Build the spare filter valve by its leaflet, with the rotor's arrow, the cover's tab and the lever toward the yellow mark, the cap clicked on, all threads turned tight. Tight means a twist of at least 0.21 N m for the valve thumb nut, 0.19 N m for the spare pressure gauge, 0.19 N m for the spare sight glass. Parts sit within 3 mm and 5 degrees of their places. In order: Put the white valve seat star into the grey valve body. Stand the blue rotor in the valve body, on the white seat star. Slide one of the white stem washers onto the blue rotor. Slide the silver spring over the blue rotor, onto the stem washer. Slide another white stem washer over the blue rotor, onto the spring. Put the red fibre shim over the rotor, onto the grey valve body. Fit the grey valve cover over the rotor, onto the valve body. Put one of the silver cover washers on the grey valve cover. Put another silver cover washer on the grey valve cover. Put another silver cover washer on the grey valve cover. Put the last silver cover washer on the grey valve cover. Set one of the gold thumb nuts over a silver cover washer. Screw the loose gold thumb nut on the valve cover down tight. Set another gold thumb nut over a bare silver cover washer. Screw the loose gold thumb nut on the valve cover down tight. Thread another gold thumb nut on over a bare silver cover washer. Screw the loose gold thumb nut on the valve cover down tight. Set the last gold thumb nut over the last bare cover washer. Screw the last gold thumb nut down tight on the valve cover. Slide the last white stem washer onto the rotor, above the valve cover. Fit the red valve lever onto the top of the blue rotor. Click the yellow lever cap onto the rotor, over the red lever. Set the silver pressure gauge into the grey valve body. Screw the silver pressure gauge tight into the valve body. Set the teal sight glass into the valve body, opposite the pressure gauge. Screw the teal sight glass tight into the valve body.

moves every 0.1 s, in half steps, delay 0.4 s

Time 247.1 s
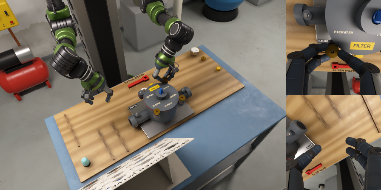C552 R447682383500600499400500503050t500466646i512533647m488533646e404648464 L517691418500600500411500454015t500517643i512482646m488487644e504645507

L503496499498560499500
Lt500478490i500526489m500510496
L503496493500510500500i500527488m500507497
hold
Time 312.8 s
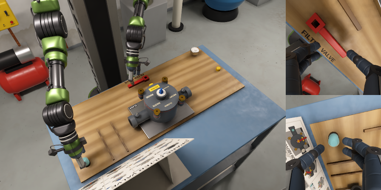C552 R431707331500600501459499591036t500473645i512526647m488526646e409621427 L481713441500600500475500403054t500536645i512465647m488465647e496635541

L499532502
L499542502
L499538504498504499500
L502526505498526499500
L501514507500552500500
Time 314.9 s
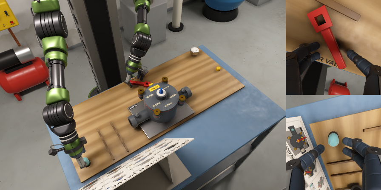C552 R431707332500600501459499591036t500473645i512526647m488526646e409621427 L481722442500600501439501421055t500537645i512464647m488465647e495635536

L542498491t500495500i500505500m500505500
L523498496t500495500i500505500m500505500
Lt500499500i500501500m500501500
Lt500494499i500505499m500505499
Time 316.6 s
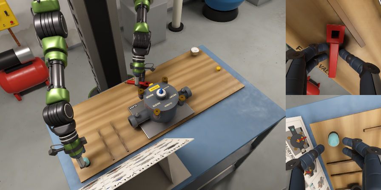C552 R431707332500600501459499591036t500473645i512526647m488526646e409621427 L487722440500600500475500403021t500519645i512482647m488481646e495635538

L505484498500504500500t500497499i500504499m500503499
L513456494500512500500t500492497i500507497m500506498
L522424487500518500500t500486494i500509496m500510497
L535404482500522500500t500486494i500511495
L542394476500524500500i500511495m500510496
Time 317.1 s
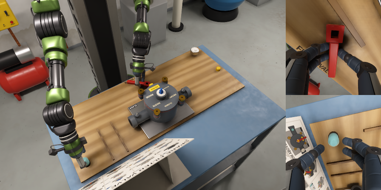C552 R431707332500600501459499591036t500473645i512526647m488526646e409621427 L487722440500600500475500403015t500517646i512484648m488485647e495635538

L545392475500526500500i500512495
L545392473500526500500m500511496
L544394470500528500500
L542396461500530500500
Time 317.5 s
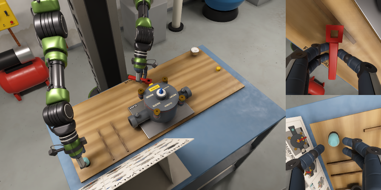C552 R431707331500600501459499591036t500473645i512526647m488526646e409621427 L491711438500600500466500406013t500515645i512485647m488486647e495635539

L535400451500534500500
L525414439500538500500
L515432426501540498500
L501456416501540498500
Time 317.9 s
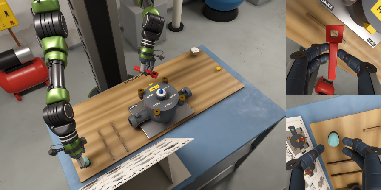C552 R431707332500600501459499591036t500473645i512526647m488526646e409621427 L499691432500600500451500413013t500515645i512485647m488486647e495635534

L489478409502540501500
L481494413502538501500
L480504421500536500500
L486506445498528499500
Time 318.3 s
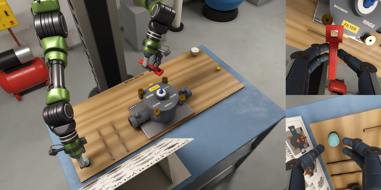C552 R431707332500600501459499591036t500473645i512526647m488526646e409621427 L504676421500600499432500426013t500515645i512485647m488486647e498634519

L492504471
hold
L499498502499500502500
hold
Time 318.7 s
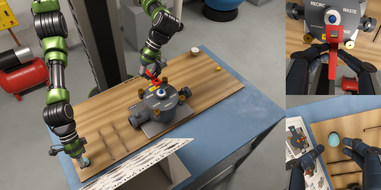C552 R431707331500600501459499591036t500473645i512526647m488526646e409621427 L502674405501600501416501445013t500515645i512485647m488486647e501629500

hold
L523508512493500501500
L544518520487502501500
L546528520487502501500
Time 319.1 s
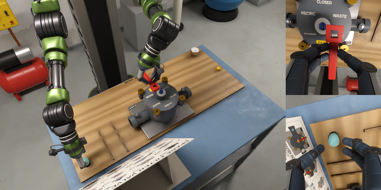C552 R431707331500600501459499591036t500473645i512526647m488526646e409621428 L500674401500600500413500451013t500515645i512485647m488486647e501627495

L530532516491502501500
L514530508496500500500
L505528504
L501524503
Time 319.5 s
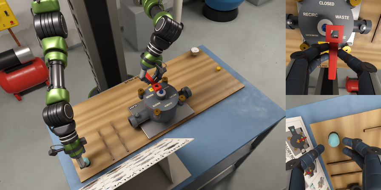C552 R431707331500600501459499591036t500473645i512526647m488526646e409621427 L504676402500600496413498451013t500515645i512485647m488486647e502628498

L499524502500502500500
L500516504
L501506503
hold
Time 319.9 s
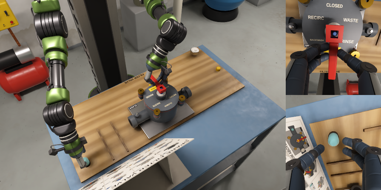C552 R431707332500600501459499591036t500473645i512526647m488526646e409621427 L508681404499600492413495452013t500515645i512485647m488486647e503629501

hold
Lt500491497i500509497m500508497
L499498502t500497499i500503499m500503499
Lt500501500i500499500m500499500
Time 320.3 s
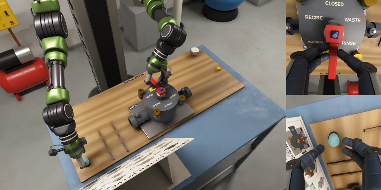C552 R431707331500600501459499591036t500473645i512526647m488526646e409621427 L508685404499600492412495453013t500515645i512485647m488486647e503629501

L501494503t500502500i500498500m500498500
L500480504t500503500i500497500m500497500
L500464504t500504500i500496500m500496500
L501458503t500506500i500494500m500493500
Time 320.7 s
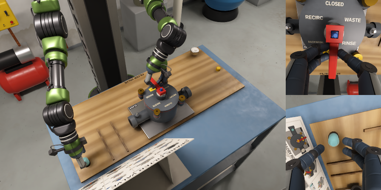C552 R431707331500600501459499591036t500473645i512526647m488526646e409621427 L508685404499600492412495452014t500516645i512484647m488485647e503629501

L501462503
L501474503
hold
hold
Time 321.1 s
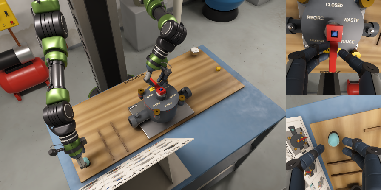C552 R431707331500600501459499591036t500473645i512526647m488526646e409621427 L508681404499600492412495453022t500520645i512481647m488482647e503629501

L499498502
hold
hold
hold
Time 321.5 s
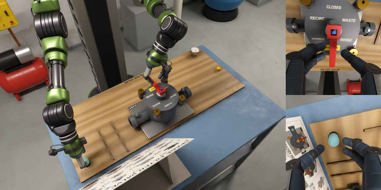C552 R431707331500600501459499591036t500473645i512526647m488526646e409621427 L508677404499600492412495453030t500524645i512477647m488477647e503629501

L529494520500492500500t500501500i500499500m500499500
L558492538502486501500
L585502556502480501500
L597518565502478501500
L604534569502478501500
L605542570503480499500
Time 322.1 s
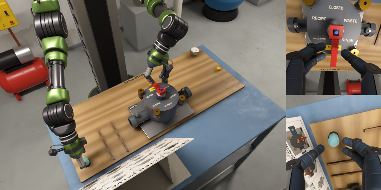C552 R431707331500600501459499591036t500473645i512526647m488526646e409621427 L510676405499600493413496450031t500524645i512476647m488476647e503629501

L606546568504480500500
L604546569504480500500
L602546567503480499500
L602546567503482499500
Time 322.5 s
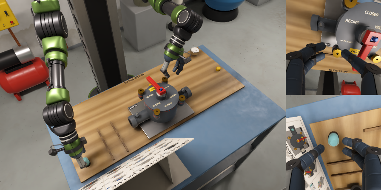C552 R431707332500600501459499591036t500473645i512526647m488526646e409621427 L528680417499600493421495439032t500525645i512476647m488476647e505631509

L602546567503482499500
L602546567503480499500
L602546569503480499500
L602546567503480499500
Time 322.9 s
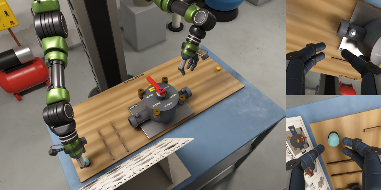C552 R431707331500600501459499591036t500473645i512526647m488526646e409621427 L547689429499600495429496430032t500525645i512476647m488476647e508632513

L602548567503482499500
L602548567503480499500
L602548569503480499500
L601546566503480499500
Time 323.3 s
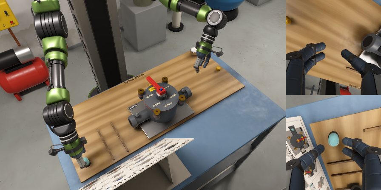C552 R431707332500600501459499591036t500473645i512526647m488526646e409621427 L566698441499600497438497421032t500525645i512476647m488476647e513632515

L588544559503484499500
L569540547503486499500
L542526530
hold
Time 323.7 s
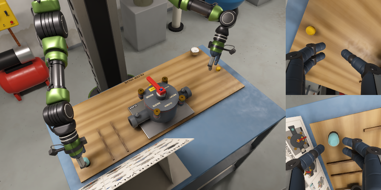C552 R431707332500600501459499591036t500473645i512526647m488526646e409621427 L585707453499600498448498414032t500525645i512476647m488476647e522629514

hold
L497496501501500498500
hold
hold
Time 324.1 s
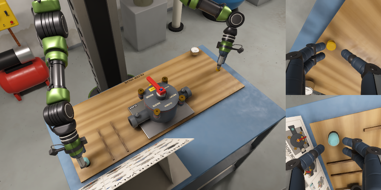C552 R431707332499600501459499591036t500473645i512526647m488526646e409621427 L596713460499600499455499411032t500525645i512476647m488476647e532625513

hold
hold
L499516502
L499532504
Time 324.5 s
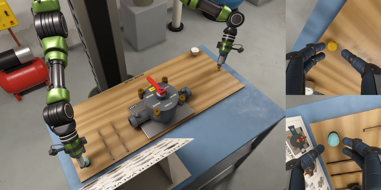C552 R431707332500600501459499591036t500473645i512526647m488526646e409621428 L596713461500600500455500411032t500525645i512476647m488476647e533625513

L499540504
L497536503t500496500i500505500m500505500
L497522501t500495500i500506500
L497510501t500495500i500506500m500506500
Lt500495500i500506500m500506500
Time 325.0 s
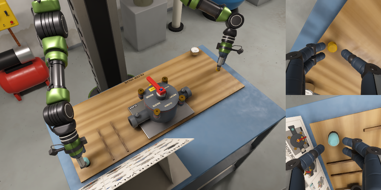C552 R431707332500600501459499591036t500473645i512526647m488526646e409621427 L596716461500600500455500411032t500525645i512476647m488476647e534624512

Lt500495500i500506500m500506500
Lt500495500i500506500m500506500
Lt500501500i500503500m500501500
L499500502t500495498i500504498m500505498
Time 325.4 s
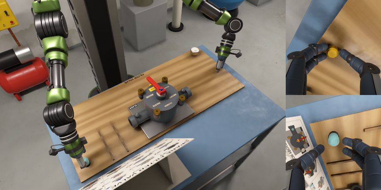C552 R431707332499600501459499591036t500473645i512526647m488526646e409621427 L596721461500600500455500411023t500521645i512481647m488480647e537623511

Lt500490495i500508496m500508496
Lt500485494i500510496m500511496
L496494500m500510496
L481476488t500488495
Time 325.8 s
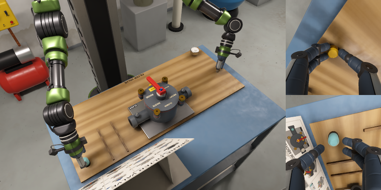C552 R431707332500600501459499591036t500473645i512526647m488526646e409621428 L596721461500600500455500411017t500518646i512485648m488484648e537623511

L461456474t500488496
L436444455m500511496
L418442441
L408444433
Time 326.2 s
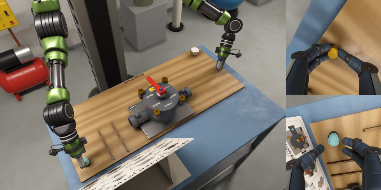C552 R431707332499600501459499591036t500473645i512526647m488526646e409621427 L596721461500600500455500411014t500517645i512486647m488484647e537623511

L407446431
L407446431
L408446433
L408446433
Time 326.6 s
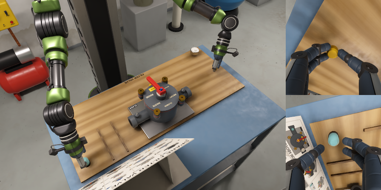C552 R431707332499600501459499591036t500473645i512526647m488526646e409621428 L587713453500600500455500411014t500517645i512486647m488484647e525628513

L408446433
L409446431
L406446432
L408446433
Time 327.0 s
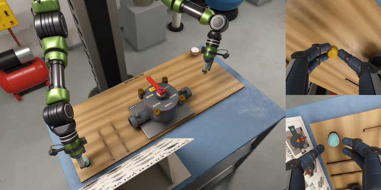C552 R431707332499600501459499591036t500473645i512526647m488526646e409621427 L570703440501600500455500411014t500517645i512486647m488484647e515631514

L408446433
L409446431
L409446431
L409446431
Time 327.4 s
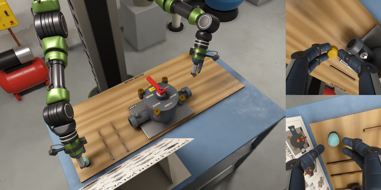C552 R431707332500600501459499591036t500473645i512526647m488526646e409621427 L553693428501600500455500411014t500516645i512486647m488484647e509632513

L409446431
L408448433
L410450434
L420458442
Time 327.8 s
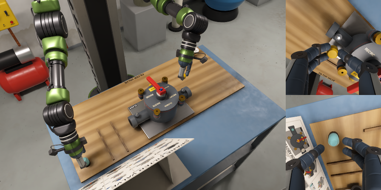C552 R431707332500600501459499591036t500473645i512526647m488526646e409621427 L537684415501600500455500411014t500516645i512486647m488484647e506631509

L433468452
L459480473
L482492491
hold
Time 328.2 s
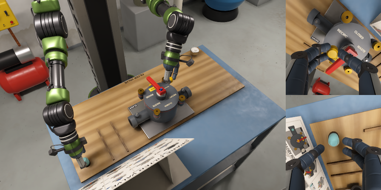C552 R431707331500600501459499591036t500473645i512526647m488526646e409621427 L520675402501600500455500411014t500516645i512486647m488484647e504629501

L501498503
hold
hold
hold
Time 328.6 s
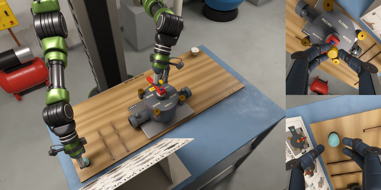C552 R431707331500600501459499591036t500473645i512526647m488526646e409621428 L511670395501600500455500411014t500516645i512486647m488484647e502627495

L504522501503500497500t500482492i500515494m500516493
L508542501506498496500t500477488i500519491m500521490
L508548501506500496500t500476488i500519491
L506538502503500497500i500519491m500521491
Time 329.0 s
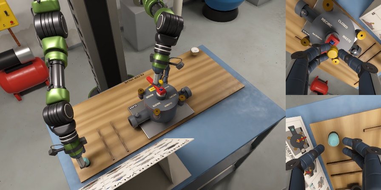C552 R431707332500600501459499591036t500473645i512526647m488526646e409621428 L511670395500600500455500411014t500516645i512486647m488484647e502627495

L503528503
L501522503
L501518503
L501516503
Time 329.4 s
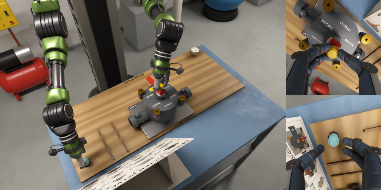C552 R431707331500600501459499591036t500473645i512526647m488526646e409621428 L512677395502600503455504411013t500515644i512487646m488484646e502627494

L500516504
hold
hold
R502498501 L500512504
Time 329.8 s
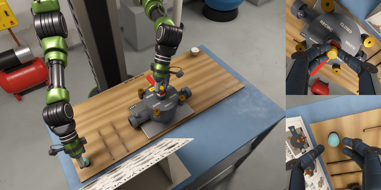C552 R431707332500600501459499591036t500473645i512526647m488526646e409621428 L512681395503600503456504411012t500515644i512487646m488485646e502627494

L500514504t500479490m500521491
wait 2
L500504504
L500496504
L500492504
L500490504
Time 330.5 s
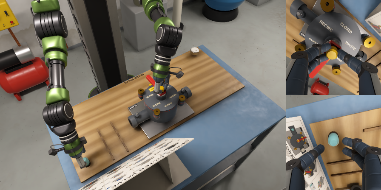C552 R431707332500600501459499591036t500473645i512526647m488526646e409621427 L512681395503600503456504411011t500515643i512487646m488485646e502626494

hold
hold
hold
hold
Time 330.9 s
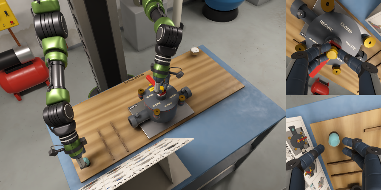C552 R431707331500600501459499591036t500473645i512526647m488526646e409621427 L512681395503600504455505411012t500515644i512487646m488485646e502627494

hold
L501500503
L501506503t500483493i500515494m500518493
Lt500494498i500505498m500506498
Lt500501500i500499500m500499500
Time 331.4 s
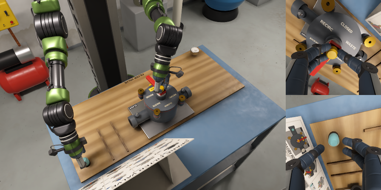C552 R431707331500600501459499591036t500473645i512526647m488526646e409621428 L512681395503600503455504411012t500515644i512487646m488484646e502627494

L500500504t500502500i500498500m500498500
L500494504t500503500i500497500m500497500
L500480504t500504500i500496500m500496500
L501462503t500508501i500491500m500494500
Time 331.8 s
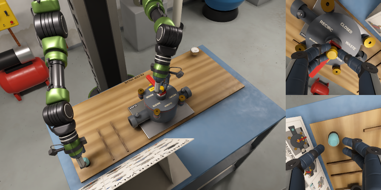C552 R431707332500600501459499591036t500473645i512526647m488526646e409621428 L513681395503600503456504411013t500516644i512486646m488484646e502627494

L499454502i500492500
L499458504t500504501i500495500
L500472504m500499500
L501486503
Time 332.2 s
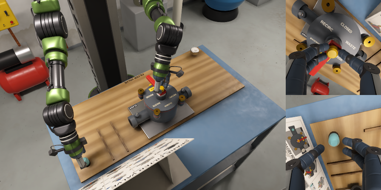C552 R431707331500600501459499591036t500473645i512526647m488526646e409621427 L513679395503600503455504411021t500520644i512482646m488480647e502627494

hold
hold
hold
hold
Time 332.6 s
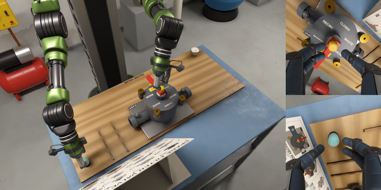C552 R431707332500600501459499591036t500473645i512526647m488526646e409621428 L512673395503600503455504411032t500525645i512476646m488476647e502626494

hold
L500498504
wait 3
L516492530500498500500t500509500i500491500m500491500
L532488560500496500500t500514500i500486500m500486500
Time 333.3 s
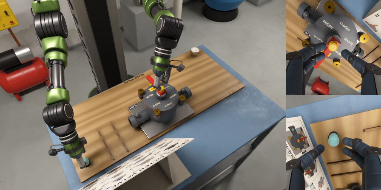C552 R431707331500600501459499591036t500473645i512526647m488526646e409621428 L512672395503600503455504411032t500525645i512476646m488476647e502626494

L548500590497494501500
L555516604497492501500
L559530610
L559536610500494500500
L560540608500494500500
